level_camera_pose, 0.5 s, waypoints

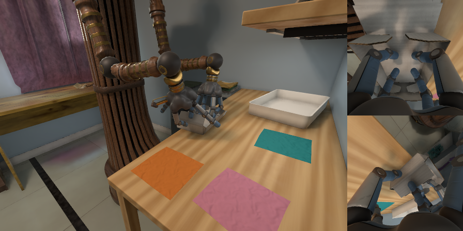R 54 309 666, 26 90 34, 53 -43 73, 30, tips 0 -25 179, 146 0 158, 0 24 179, -143 0 160. L 168 350 806, -14 97 -20, 98 17 11, 55, tips 0 37 179, 38 0 179, 0 -37 179, -37 0 179. Base. Camera 1178, -1 40 92, 100 4 0
R514577416526590534553457573030t500500500i500500500m500500500r500500500 L542588451486597480598517511055t500500500i500500500m500500500r500500500 B500500500

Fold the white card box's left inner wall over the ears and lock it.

R515580418525590534553457573031i501500500m500502501r496500496 L541590452484597480598518511059t500504501i508501502
